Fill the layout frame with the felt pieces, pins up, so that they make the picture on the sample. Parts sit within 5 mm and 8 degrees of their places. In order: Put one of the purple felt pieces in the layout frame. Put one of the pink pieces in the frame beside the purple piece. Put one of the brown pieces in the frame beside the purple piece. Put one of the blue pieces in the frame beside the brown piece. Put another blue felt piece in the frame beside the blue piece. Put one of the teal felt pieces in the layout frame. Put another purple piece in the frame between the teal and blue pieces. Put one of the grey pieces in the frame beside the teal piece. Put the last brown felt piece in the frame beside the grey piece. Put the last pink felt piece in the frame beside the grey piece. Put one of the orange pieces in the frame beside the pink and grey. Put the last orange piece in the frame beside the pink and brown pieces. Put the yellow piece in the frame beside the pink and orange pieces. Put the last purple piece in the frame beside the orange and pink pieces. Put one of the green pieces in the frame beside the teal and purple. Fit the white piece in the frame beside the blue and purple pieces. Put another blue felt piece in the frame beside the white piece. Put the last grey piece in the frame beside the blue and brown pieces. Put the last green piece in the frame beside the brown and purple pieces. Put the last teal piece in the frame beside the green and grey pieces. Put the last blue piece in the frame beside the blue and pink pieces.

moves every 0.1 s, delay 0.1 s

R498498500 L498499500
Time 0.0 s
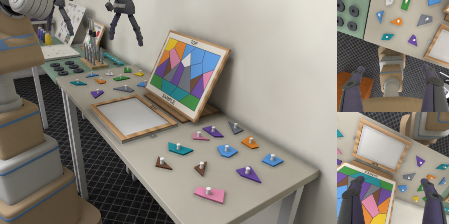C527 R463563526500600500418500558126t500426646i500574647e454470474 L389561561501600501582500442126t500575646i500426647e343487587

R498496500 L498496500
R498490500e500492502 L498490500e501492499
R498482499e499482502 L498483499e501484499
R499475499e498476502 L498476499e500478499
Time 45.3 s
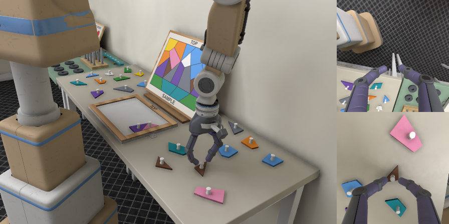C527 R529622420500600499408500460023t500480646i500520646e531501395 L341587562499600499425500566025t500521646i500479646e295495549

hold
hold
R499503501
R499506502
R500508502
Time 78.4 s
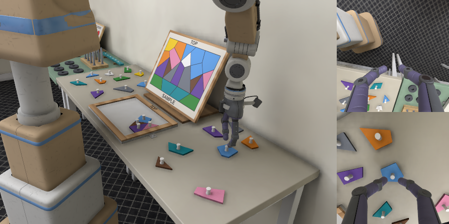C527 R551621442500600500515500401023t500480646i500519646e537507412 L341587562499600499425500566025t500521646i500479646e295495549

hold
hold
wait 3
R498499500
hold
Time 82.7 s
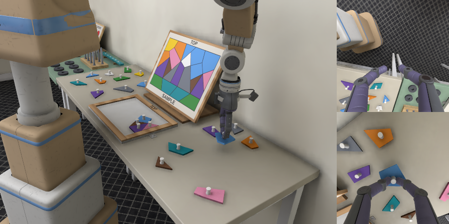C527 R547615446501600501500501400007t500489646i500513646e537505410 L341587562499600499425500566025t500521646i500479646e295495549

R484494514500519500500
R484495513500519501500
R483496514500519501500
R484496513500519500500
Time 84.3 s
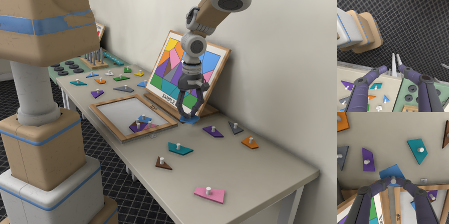C527 R521611470501600500410501457007t500489646i500513646e539510428 L341587562499600499425500566025t500521646i500479646e295495549

R484498514500519500500
R484499514500519500500
R484500513500519500500
R485499513500519500500
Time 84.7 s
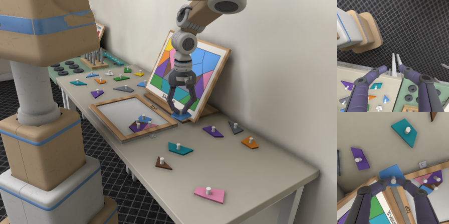C527 R515611476501600499401500483007t500489646i500513646e538512436 L341587562499600499425500566025t500521646i500479646e295495549

R485499513500519500500
R485498512501519500500
R484499512501519500500e495502519
R484499512500519500500
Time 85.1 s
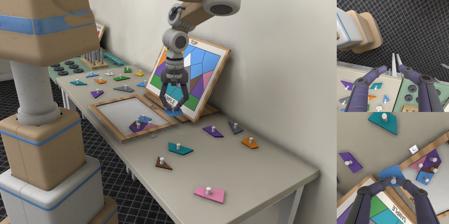C527 R509611482501600500401501511007t500489646i500513646e536514444 L341587562499600499425500566025t500521646i500479646e295495549

R484499513500519500500
R484500513500519500500
R483500514500519500500
R484501513500519501500
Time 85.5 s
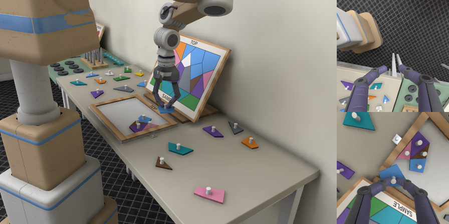C527 R502612488501600499408501539007t500489646i500513646e533516452 L341587562499600499425500566025t500521646i500479646e295494549

R484500513501519500500
R484500513501519500500
R484500513500519500500
R485501513500519500500
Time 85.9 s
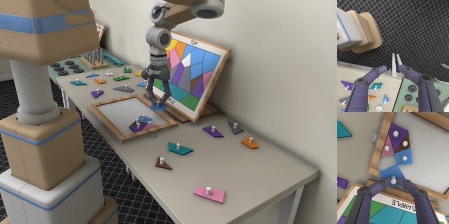C527 R495612494500600500422500563007t500489646i500513646e530519460 L341587562499600499425500566025t500521646i500479646e295494549

R485502513500518500500
R486504512501517500500e489501519
R490506509501513500500
R494508505500508500500e493501510
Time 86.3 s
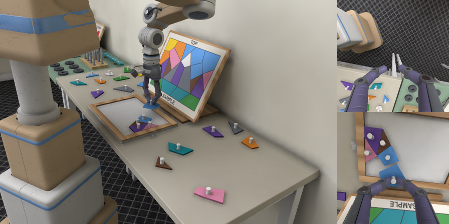C527 R489614500500600500441500581007t500489646i500513646e525521467 L340588563499600499425500567025t500521646i500479646e295495549

R498507501
R499506500501501500500
R500504498
R500502498
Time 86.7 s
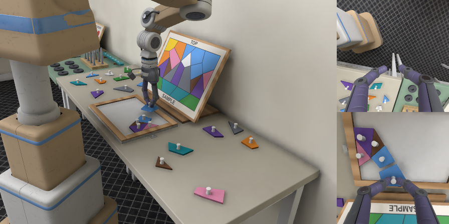C527 R488617501500600500445501584007t500489646i500513646e522522470 L340588563499600499425500566025t500521646i500479646e295495549

R500501498
Ri500495498
hold
hold
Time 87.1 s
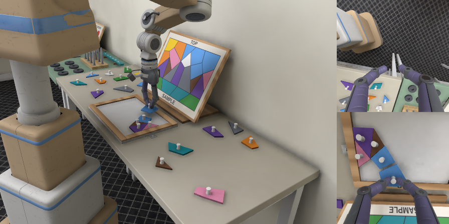C527 R488618501500600500445500583007t500489646i500512646e522523469 L340587563499600499425500566025t500521646i500479646e295495549

hold
hold
R502499498
hold
hold
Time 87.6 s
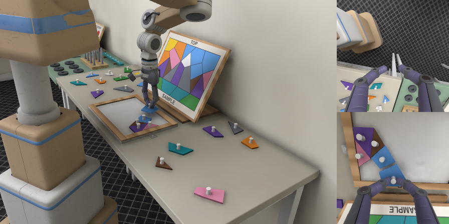C527 R488618501500600500445500584007t500489646i500512646e522523469 L340587563499600499425500566025t500521646i500479646e295495549

hold
R500501498
R501504498
R501506498
R501505499500499500500
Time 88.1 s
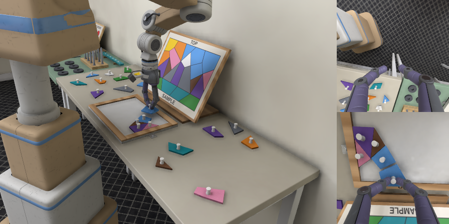C527 R488619500500600500445500583007t500489646i500512646e522523469 L340587563499600499425500566025t500521646i500479646e295495549

R501504499
R500503499
R500502499
R500501499
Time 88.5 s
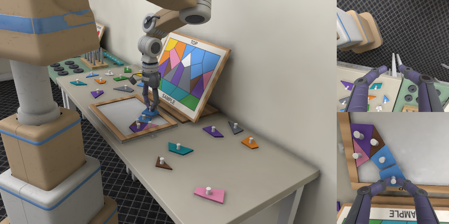C527 R489622500500600500444500583007t500489646i500512646e522525469 L340587563499600499425500566025t500521646i500479646e295495549

hold
hold
R501499498
hold
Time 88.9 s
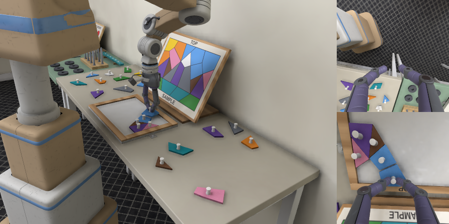C527 R488622501500600500444500583007t500489646i500512646e522525469 L340587563499600499425500566025t500521646i500479646e295495549

hold
R500500499
R500500499500501500500
R499500499
R499501499
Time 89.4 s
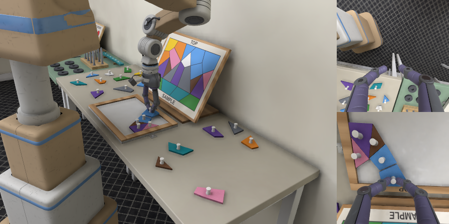C527 R489622500500600500445500583007t500489646i500512646e522525469 L340587562499600499425500566025t500521646i500479646e295495549

R500502499
R501503498
hold
hold
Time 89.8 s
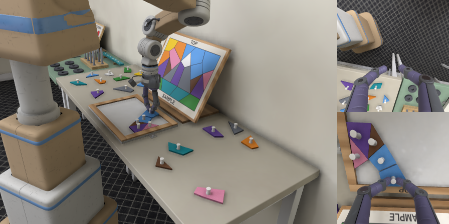C527 R489624500500600500445501583007t500489646i500512646e521526469 L340587563499600499425500566025t500521646i500479646e295495549

hold
hold
R500499499500499500500
hold
hold
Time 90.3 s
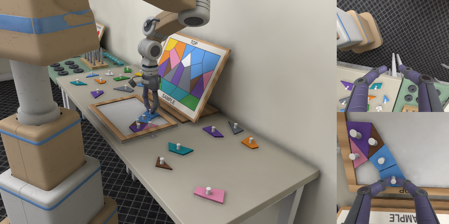C527 R489624500500600500444501583007t500489646i500512646e521526469 L340587562499600499425500566025t500521646i500479646e295495549

hold
R500499499
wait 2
Rt500501500i500498499
Rt500499500i500499500
Rt500498500i500502500
Rt500496500i500504500
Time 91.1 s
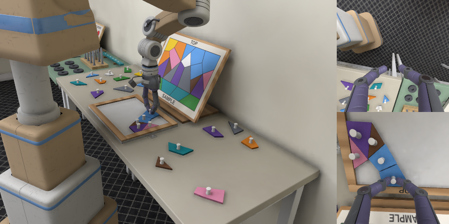C527 R489624500500600500444501583008t500488646i500513646e521526469 L340587563499600499425500566025t500521646i500479646e295495549

Rt500493500i500507500
Ri500505500
Rt500496500
hold
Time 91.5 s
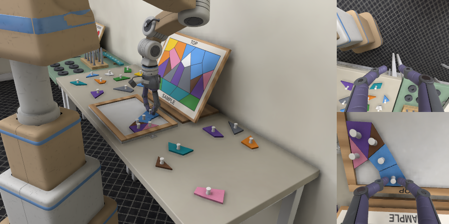C527 R489624500500600500444501583020t500482646i500518646e521526469 L340587563499600499425500566025t500521646i500479646e295495549

hold
hold
R500493499
R500487499
R501482497
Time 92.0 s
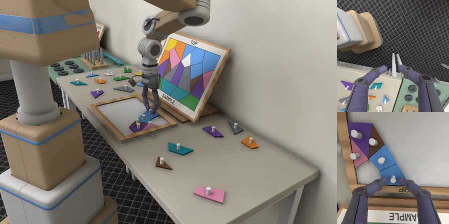C527 R488622501500600500444500583022t500480646i500519646e521526469 L340587563499600499425500566025t500521646i500479646e295495549

R502480493
R508481482
R514483470e519486477
R518488460
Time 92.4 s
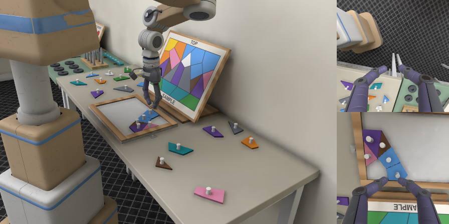C527 R491615496501600500444500583022t500480646i500519646e525522466 L340588563499600499425500566025t500521646i500479646e295495549

R518492455
R518495452
R518497452
R519498452
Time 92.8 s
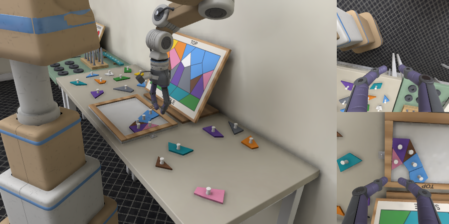C527 R498612477501600500444500583022t500480646i500519646e534517450 L341587562499600499425500566025t500521646i500479646e295494549

R520498452
R519499452500500501500
R519501453
R517504458
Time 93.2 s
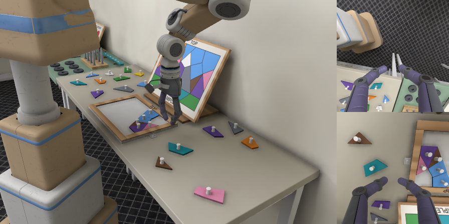C527 R507612457500600500444500583022t500480646i500519646e538513426 L341587562499600499425500566025t500521646i500479646e295494549

R515506466
R511508475
R507510483
R504511492
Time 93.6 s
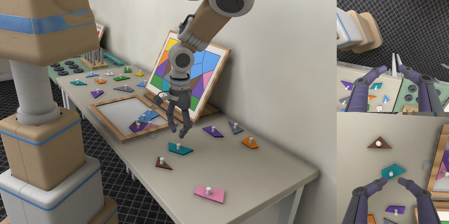C527 R513615444500600500444500583022t500480646i500519646e536509410 L341587562499600499425500566025t500521646i500479646e295494549

R501511498
R499509500
R499507500
R499505500
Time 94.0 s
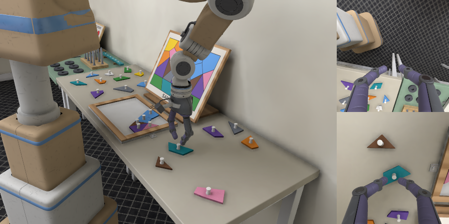C527 R514620443500600500444500583022t500480646i500519646e536510410 L341587562499600499425500567025t500521646i500479646e296494549

R500504500
hold
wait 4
R498499500
hold
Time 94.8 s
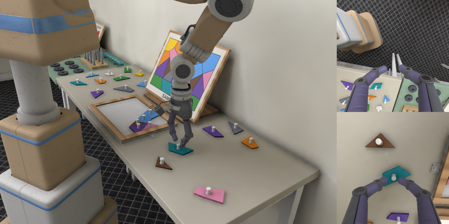C527 R514621443500600500444500583022t500480646i500519646e536511411 L341587562499600499425500566025t500521646i500479646e295494549

hold
hold
R500502500
R500505501
R500506500
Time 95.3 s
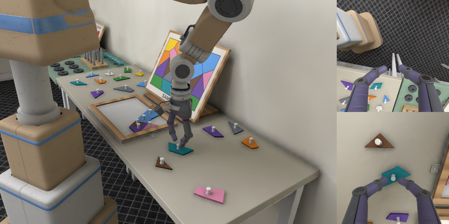C527 R513622444500600500444500583022t500480646i500519646e536512411 L341587562499600499425500566025t500521646i500479646e295494549

R500506499
R500505499
R500504499
R500502499
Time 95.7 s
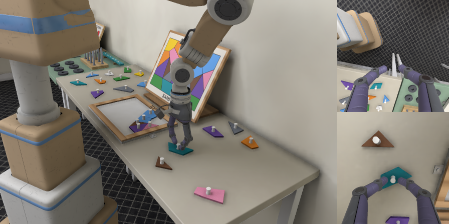C527 R514625444500600500444500583022t500480646i500519646e536513413 L341587562499600499425500566025t500521646i500479646e295494549

hold
R499500499
hold
hold
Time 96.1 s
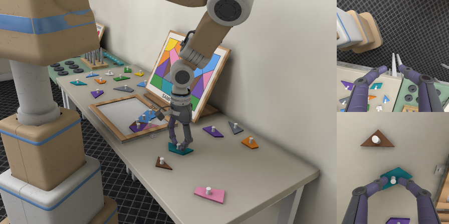C527 R514626444500600500444500583022t500480646i500519646e536514413 L341587562499600499425500566025t500521646i500479646e295494549

hold
Rt500505500i500496501
hold
Rt500505500i500496500
Rt500505500i500494500
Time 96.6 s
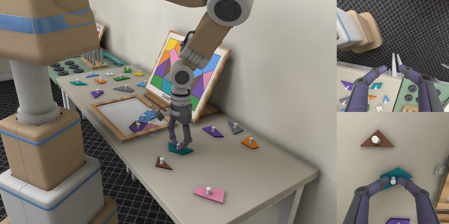C527 R514626444500600500444500583015t500485646i500516647e536514413 L341587562499600499425500566025t500521646i500479646e295494549

Rt500505500i500494500
Rt500505500i500495500
Rt500502499i500497498
Rt500503498i500494497
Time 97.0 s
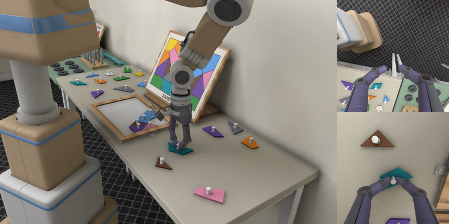C527 R514626444500600500444500583008t500489647i500513648e536514413 L341587562499600499425500566025t500521646i500479646e295494549

hold
Rt500504499i500494498
hold
hold
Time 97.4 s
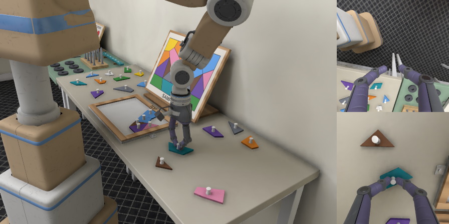C527 R514626444500600500444500583007t500489646i500512646e536514413 L341587562499600499425500566025t500521646i500479646e295494549

hold
R500493499
R500486499
R499479500
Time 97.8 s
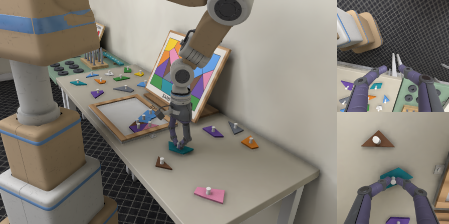C527 R514624444500600500444500583006t500489646i500512647e536513413 L341587562499600499425500566025t500521646i500479646e295494549

R496476501500501500500
R485478511500504500500
R472484521499506500500e506508531
R463488530499508500500
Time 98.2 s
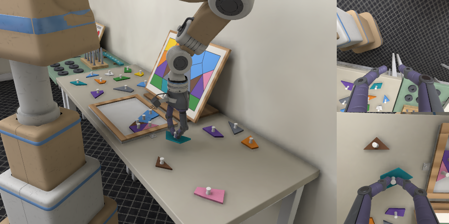C527 R509615447500600500447500585006t500489646i500512647e536510411 L341587562499600499425500566025t500521646i500479646e295494549

R460492533500509500500
R457493534500509500500e495522571
R456494533500509500500
R456495533500510500500e478512582
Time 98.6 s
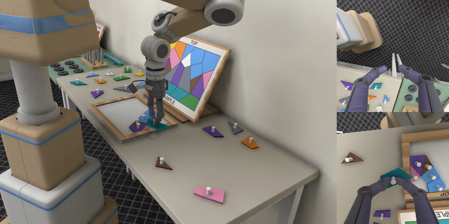C527 R492612461499600500458500591006t500489646i500512647e537518435 L341587562499600499425500566025t500521646i500479646e296495549

R457496532499510500500e470503578
R458498532499510500500e463497574
R459500532500510500500
R459501532500510500500e460500549
